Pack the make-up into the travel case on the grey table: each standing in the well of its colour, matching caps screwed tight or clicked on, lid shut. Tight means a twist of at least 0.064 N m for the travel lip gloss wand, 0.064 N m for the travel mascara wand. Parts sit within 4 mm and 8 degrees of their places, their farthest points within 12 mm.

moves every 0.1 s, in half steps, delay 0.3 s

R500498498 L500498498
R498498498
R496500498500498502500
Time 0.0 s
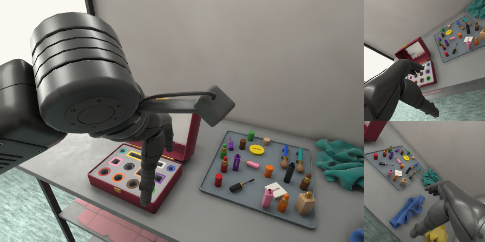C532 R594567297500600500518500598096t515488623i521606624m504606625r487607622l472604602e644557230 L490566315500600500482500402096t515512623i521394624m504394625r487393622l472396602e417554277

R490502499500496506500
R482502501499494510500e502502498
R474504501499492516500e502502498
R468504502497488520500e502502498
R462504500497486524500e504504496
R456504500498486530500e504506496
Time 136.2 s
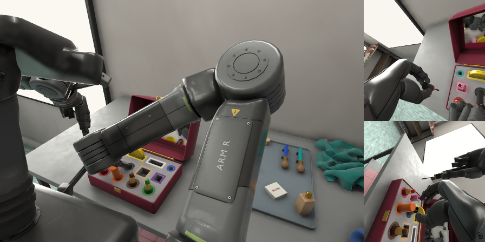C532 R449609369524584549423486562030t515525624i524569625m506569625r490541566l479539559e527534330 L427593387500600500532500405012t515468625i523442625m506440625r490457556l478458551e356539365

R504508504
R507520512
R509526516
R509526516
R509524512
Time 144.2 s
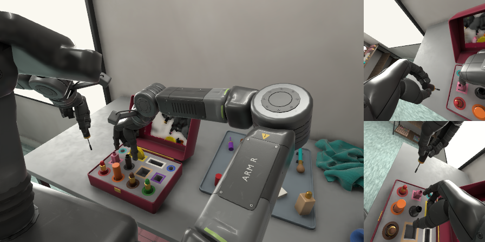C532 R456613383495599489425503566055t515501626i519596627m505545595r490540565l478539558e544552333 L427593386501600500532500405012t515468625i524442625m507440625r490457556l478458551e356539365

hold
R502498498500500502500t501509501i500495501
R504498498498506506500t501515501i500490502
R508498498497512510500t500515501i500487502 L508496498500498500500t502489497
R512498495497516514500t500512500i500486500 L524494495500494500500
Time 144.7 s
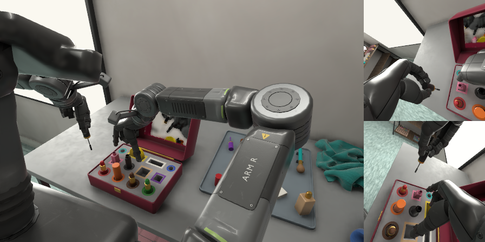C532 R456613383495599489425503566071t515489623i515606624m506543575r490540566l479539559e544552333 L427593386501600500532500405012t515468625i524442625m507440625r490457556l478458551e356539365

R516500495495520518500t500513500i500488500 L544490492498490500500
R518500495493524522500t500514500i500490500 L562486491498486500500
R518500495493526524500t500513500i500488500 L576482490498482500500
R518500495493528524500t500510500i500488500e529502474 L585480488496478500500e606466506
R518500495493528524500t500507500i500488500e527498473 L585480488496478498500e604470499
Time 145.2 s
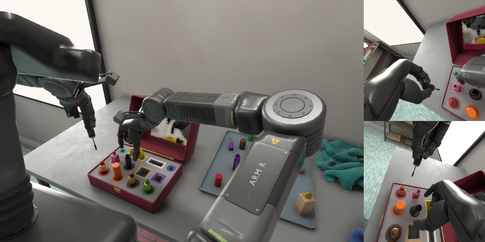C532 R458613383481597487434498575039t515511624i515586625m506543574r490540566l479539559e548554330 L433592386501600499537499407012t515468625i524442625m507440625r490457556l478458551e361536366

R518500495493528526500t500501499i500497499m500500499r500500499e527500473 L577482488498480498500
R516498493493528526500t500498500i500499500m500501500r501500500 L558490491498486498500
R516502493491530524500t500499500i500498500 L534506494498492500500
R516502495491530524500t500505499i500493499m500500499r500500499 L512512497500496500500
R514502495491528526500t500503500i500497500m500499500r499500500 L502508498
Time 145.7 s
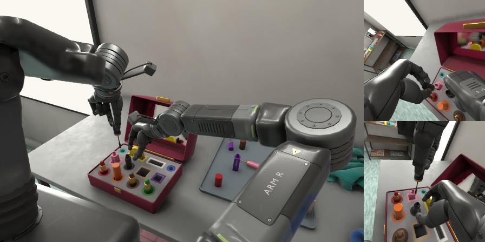C532 R462613382456589488456490589020t515523624i516572625m506543574r490540566l479539559e556554323 L453588383501600496553496415012t515468625i524442625m507440625r490457556l478458551e386528368

R514504493491528526500t500504500i500497500
R514504491491528524500t500499501i500502501m500500501
R516502493493530524500
R516502495493530526500
R514502495493528526500i499500500
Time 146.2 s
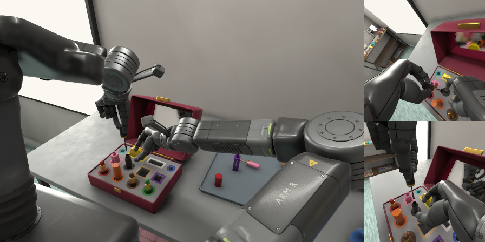C532 R465614381435576496483490598015t515525624i516568625m506543574r490540566l479539559e562557317 L456589383501600496556496417012t515468625i524442625m507440625r490457556l478458551e392528368

R512502493493526524500
R510504493493526522500
R506504496495522520500
R498506498497516514500
R486508501498510508500
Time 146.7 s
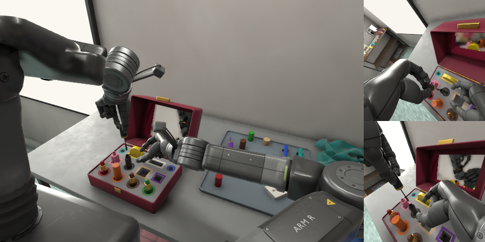C532 R469614380421560510509496599018t515524625i515570626m506543574r490540566l479539559e571578311 L456589383501600496555496417012t515468625i524442625m507440625r490457556l478458551e392528368

R482508501498504504500
R488504501
hold
hold
hold
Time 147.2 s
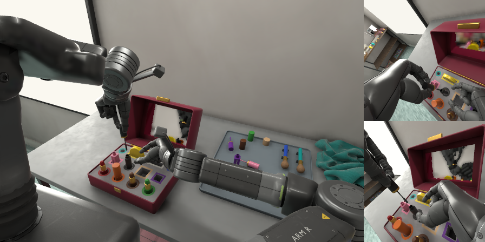C532 R467616381417553517520500598018t515524625i515570626m506543574r490540566l479539559e571590311 L456589383501600496555496417012t515468625i524442625m507440625r490457556l478458551e392528368

hold
R496500498
hold
R496500498
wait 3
R486506501 L498504500
R474514503 L496510500498498500500
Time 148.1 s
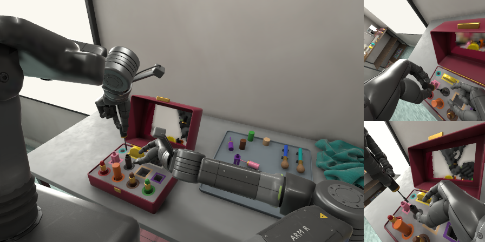C532 R467616381417553517520500598018t515524625i515570626m506543574r490540566l479539559e571590311 L456589383501600496555496417012t515468625i524442625m507440625r490457556l478458551e392528368

R468518506e479516529 L496514500
R468518506 L498510500
R470516506 L498508498
R474514503 L498508498
R484506501 L500510498
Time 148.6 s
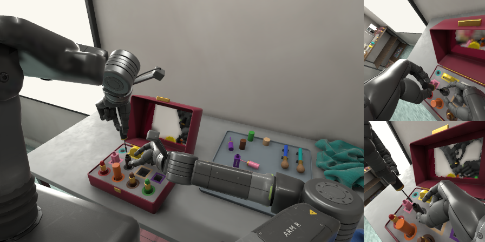C532 R462619382417553517520500598018t515524625i515570626m506543574r490540566l479539559e568593315 L456592383501600495556495417012t515468625i524442625m507440625r490457556l478458551e392529369

L500510498
L498510498
L498510498
L498516498t501488496i498504499
L500522498
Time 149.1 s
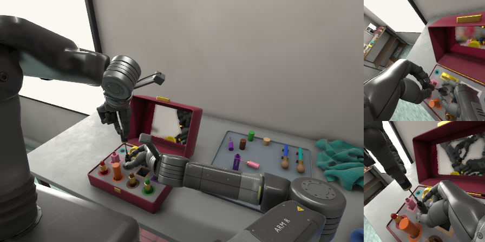C532 R458622383417553517520500598018t515524625i515570626m506543574r490540566l479539559e565597319 L456595383501600495556495417012t515468625i524442625m507440625r490457556l478458551e393530370

L500530498
L498532498
L498534498
R498498498 L498532498
L498530498
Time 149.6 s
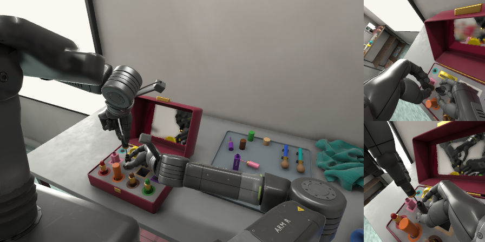C532 R458622383417553517520500598018t515524625i515570626m506543574r490540566l479539559e565597319 L456601383501600495556495417012t515467624i523441626m507440626r490457556l478458551e394532372

L498526496
L498514498
L500506498
hold
hold
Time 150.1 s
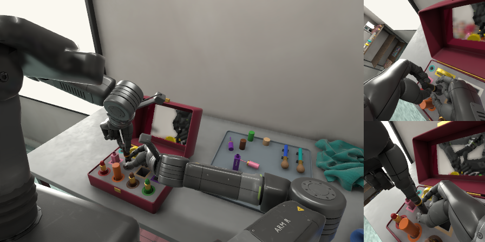C532 R458622383417553517520500598018t515524625i515570626m506543574r490540566l479539559e565597319 L456608383501600496556496417012t515467624i523441625m507440625r490457556l478458551e395536374

hold
hold
R500498500
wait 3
R500498500t500506500i500493500
hold
R498500500t500506500i501493500
R498498500t500505500i501493500
Rt500501500i501493500
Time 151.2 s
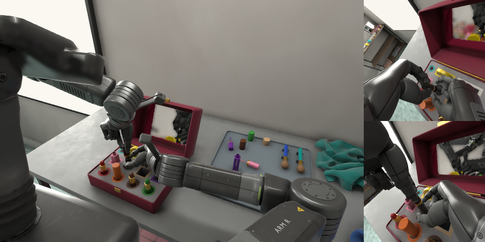C532 R458622383417553517520500598016t515525625i515568626m506543574r490540566l479539559e565597319 L456608383501600496556496417012t515467624i523441625m506440625r490457556l478458551e395536374

R500498500 Lt500490497i499505498
Rt501508498i501494498m500500499
Rt501514496i501490496m500500497r500500497l500501498
Rt501518494i502486494l501500497
Rt501517495m500500497r500500497l501500497
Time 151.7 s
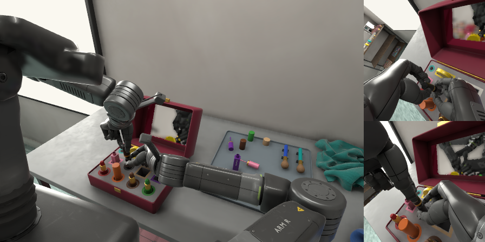C532 R458622383417553517520500598008t515529625i516559627m506543574r490540566l479539559e565597319 L456608383501600496556496417012t515467624i523442625m506440625r490457556l478458551e395536374

Rm500500497r500500497l501500497
Rt502515496m500500497 L498504498500516500500t501487496i499506498
Rm500500497r500500497l500500498 L500504498498546500500m499507497e468502502
Rm500500497r500501497l500500498 L498506498498576500500
L498506498500596500500t501487496
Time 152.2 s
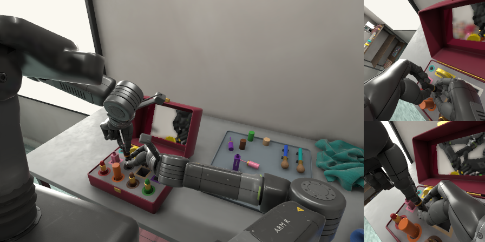C532 R458622383417553517520500598006t515531624i516559626m506544570r490540562l479539556e565597319 L456608383502600496556496417012t515467624i523442625m506440625r490457556l478458551e395536375

Rt501516495m500500497r500501497l500501498 L498506496500608500500m500506498e404536507
L500504496500612500500
Rm500500497r500501498 L498504496500610500500
Rm500501498l500501499 L498506498500610500500e408558499
L498506496500606500500
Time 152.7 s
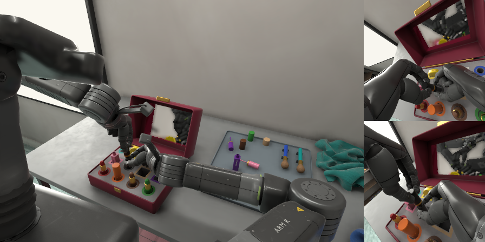C532 R458622383417553517520500598006t516531625i516559625m506544566r490541558l479540553e565597319 L456608383498600495493495400011t516467624i523442625m506441625r490457556l478458551e380540375

Rm500501499r500502499l500501499 L498506496500600500500t498487496
L498506498500596500500
L500500500500594498500e479564513
L500500498500594498500e499586526
L498500498500596500500e518592533
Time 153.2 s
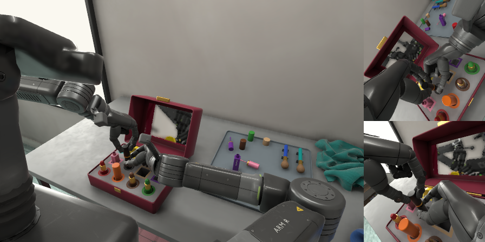C532 R457622383417553517520500598006t516531625i516559625m506545563r490542556l478541551e565597319 L456609383494600498416494446011t516467624i524441625m506440625r490457556l478458551e359553375

L496500498498604500500
L498500498498610500500
L500500498500612500500
L500500498500614500500t498487496e582520530
L498500498500612500500
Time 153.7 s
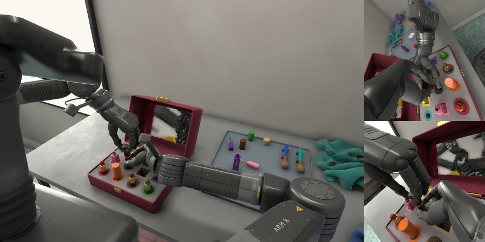C532 R457622383417553517520500598006t516531625i516559625m507545563r490543556l478541551e565597319 L456609383495600503404495528011t516467624i524441625m506440625r490457556l478458551e360572381

L498500498500612500500e589496519
L498500498500610502500
L498500498500610502500e582468506
L500500498500612502500e578440496
L500498500502610500500e569418486
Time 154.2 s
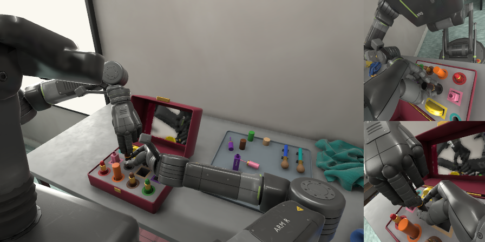C532 R458622383417553517520500598006t516531625i516559625m506545563r490543556l478541551e565597319 L456610383501600505472495596011t514467624i523442625m506440625r490457556l478458551e380576388

L498498500502608500500e561410477
L498500500500600500500e553416473
L498498498500588502500e543430472
L498500498500562500500
L498498498500530500500
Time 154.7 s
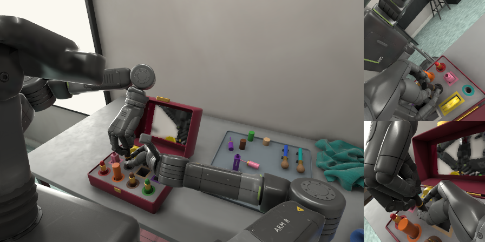C532 R458622383417553517520500598006t516531625i516559625m507545563r490543556l478541551e565597319 L456610383505600503564495577011t514467624i523442625m506440625r490457556l478458551e398561387

hold
hold
Rt499515495
Lt501491498i499504499m500505499
Lt500497500i500501500m500501500
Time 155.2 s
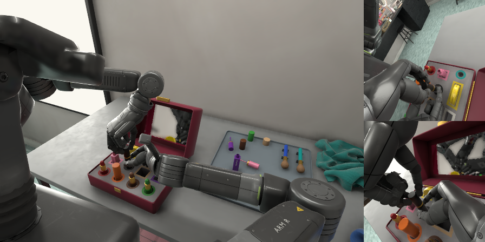C532 R457622383417553517520500598006t516531625i516559625m507545563r490543556l478541551e565597319 L456610383505600500591496540011t514467624i523442625m506440625r490457556l478458551e404552383

Rt500516495 L498496498t500501500i500499500m500499500
Li500498500m500498500
L500498500500494500500t500501500i500498500m500498500e500492496
L500498498500468500500t500501500i500497500m500497500
L500498498502438500500t500504500i500494500m500495500r500501502l500501501
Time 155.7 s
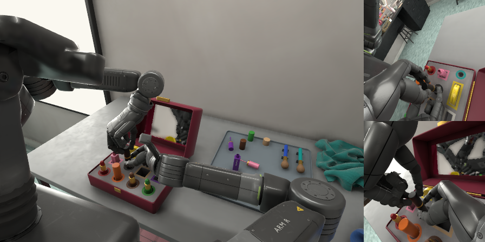C532 R457622383417553517520500598006t515531625i516559625m507545563r490543556l478541551e565597319 L456609383505600500591496541014t514469625i524442625m506440626r490457556l478458551e403552383

L498500498500414500500t501504499i500494500m500495500r500502504l500502504e474506505
L498498498500402500500r501503505l501503504
L500496498500396500500t501500500i500497500r500501506l501501505e448498501
L498498498498394500500
L500498498498394500500m501500500r500499503l500500503
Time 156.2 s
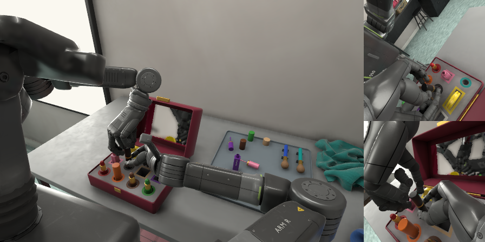C532 R458622383417553517520500598006t515531625i516559625m507545563r490543556l478541551e565597319 L456610383504600503569496572024t514474624i523436625m506434626r490458558l478459552e401552383

L500496500500394500500r500500502e412528503
L500498498500394500500r500500502l500500502
L498498498500396498500e411502481
L498498498500394498500r500501501l501500501
L500498500500394498500r500501501e426468460
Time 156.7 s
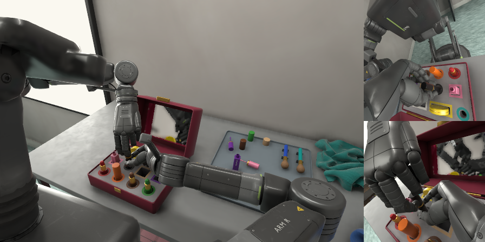C532 R458622383417553517520500598006t515531624i516559625m507545563r490543556l478541551e565597319 L456609383499600504482496598026t514474624i523433625m506433626r490459564l478461558e383554383

L500498498498396498500
L500496498500396498500e457442448
L500498498500398498500e481420439
L502496498500404498500
L504496496500420498500e542388426
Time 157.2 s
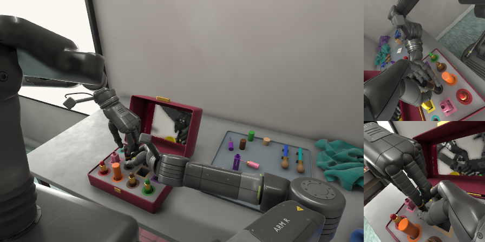C532 R458622383417553517520500598006t515531624i516559625m507545563r490543556l478541551e565597319 L456609383497600502410497543026t515474624i523433625m507433626r490460566l479461560e363549375

L502496498500436498500
L500498498500444500500e555426441
L500500498500446500500e544454460
Rt502516495 L500498498500442500500e538466470
L500496500500440500500e537474480
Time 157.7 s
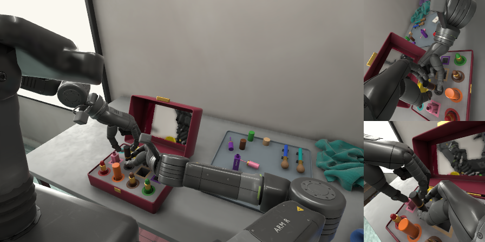C532 R458622383417553517520500598006t515531624i516559625m507545563r490543556l478541551e565597319 L456609383498600500405498467026t515474624i523433625m507433626r490460566l479461560e367524357

L500496498500438498500e532486492
L500498498502426498500e531500512
L500500500502410500500e540514534
L502498500502398500500e555526551
L502498500500394498500e565536561
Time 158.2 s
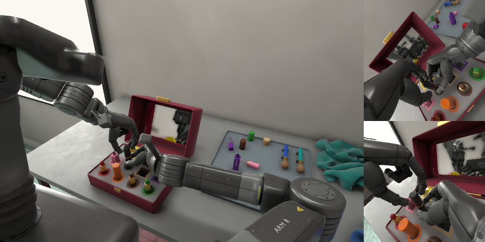C532 R458622383417553517520500598006t515531624i516559625m506545563r490543556l478541551e565597319 L456609383499600499434498425026t515474624i523433625m507433626r490460566l479461560e377516350

L500498498500402498500e565542561
L498498496500412500500e561546557
L498500496500436502500e544538542
L498500496500470502500
hold
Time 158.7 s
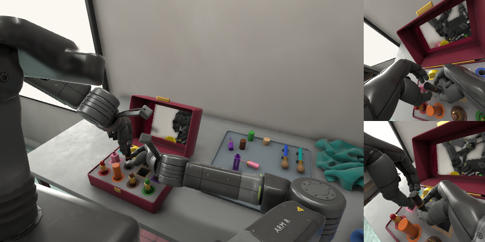C532 R458622383417553517520500598006t515531624i516559625m507545563r490543556l478541551e565597319 L456609383501600500513500401026t515474624i523433625m507433626r490460566l479461560e390522362

hold
hold
L500500500t500497500i500501500m500503500
Lt500495500i500504500m500506500
hold
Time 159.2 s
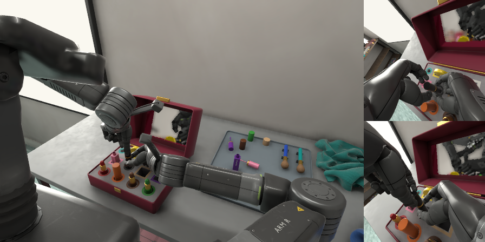C532 R458622383417553517520500598006t515531624i516559625m507545563r490543556l478541551e565597319 L456609383500600500541500409026t515474624i523433625m507433626r490460566l479461560e396527367

Lt500498500i500504500m500506499
L498500498t500501500i500504501m500506500
Li500504500m500505500
Li500505500m500505500
L500498498500504498500i500506500m500506500
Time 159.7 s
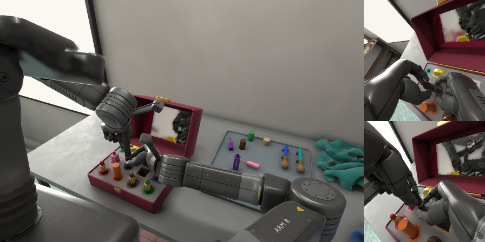C532 R458622383417553517520500598006t516531624i516559625m507545563r490543556l478541551e565597319 L456610383500600500540500409017t515470625i523437625m507439625r490460566l479461560e396527367

L500498498500530498500m500506500
L498498498500560500500t501493499i500501499m499501499
L496500498500588500500t501487497i499502498m499501498r500500497l500500498
L498500498500604500500t501483495i499505497m499502497e391540514
L498498498500610500500i498508497m500505497r500500497l501500497
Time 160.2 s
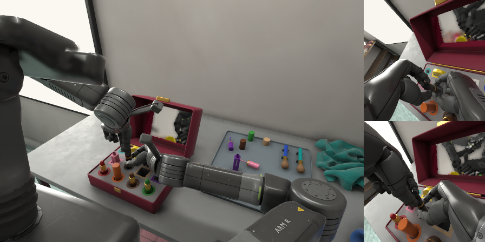C532 R458622383417553517520500598006t515531624i516559625m507545563r490543556l478541551e565597319 L456610383500600500533500406013t515473625i524443626m507447626r490460566l479461560e394528368

L498498498500610498500i498511496m500506497r500500497l501499497e386562506
L498498498500602498500t501488497r500500497
L498498498500592498500r500500497l500500498
L500498498500586500500r500500497l500500498
L502498498500582500500
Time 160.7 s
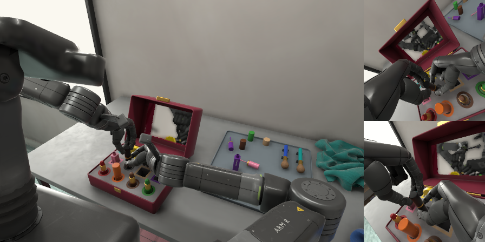C532 R458622383417553517520500598006t515531624i516559625m507545563r490543556l478541551e565597319 L456610383500600499448499415009t515468624i524440626m506447624r490460562l479461556e367539371

L502498498500582500500t501487496m500504498r500499497l500499498e479582527
Re500502500 L500498498500588500500e492606538
L498500500500594500500e510606542
L498498498500600500500r500499499l500499499
L500498496500606500500
